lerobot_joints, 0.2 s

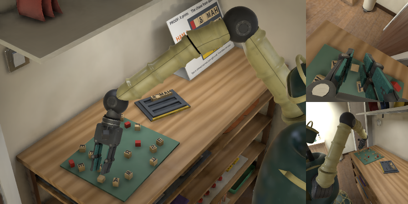R joints 145 -6 35 95 26 -41 95, 677 257 83, -7 57 -82, 99 12 0, 26. Torso joints 367. Base. Camera -11 1078 1150, 41 -69 -60, -86 -51 0
{"j1.pos": 145.4, "j2.pos": -5.8, "j3.pos": 35.1, "j4.pos": 94.9, "j5.pos": 26.0, "j6.pos": -41.1, "j7.pos": 95.4, "grip.pos": 23, "t1.pos": 367.3, "forward.pos": 0.0, "left.pos": 0.0, "turn_left.pos": 0.0}

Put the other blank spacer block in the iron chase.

{"j1.pos": 144.3, "j2.pos": -5.9, "j3.pos": 34.9, "j4.pos": 94.4, "j5.pos": 25.7, "j6.pos": -40.9, "j7.pos": 94.6, "grip.pos": 27, "t1.pos": 367.3, "forward.pos": -0.1, "left.pos": 0.0, "turn_left.pos": 0.0}
